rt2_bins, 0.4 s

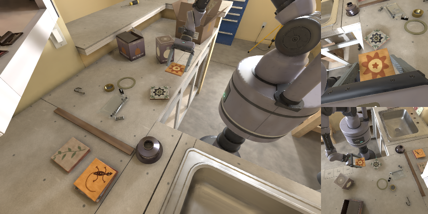R 462 -13 1007, 2 65 -76, 100 -2 1, 101. Camera 218 650 1472, 30 -58 -76, -88 -47 0

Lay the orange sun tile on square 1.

0 131 52 122 128 128 131 43
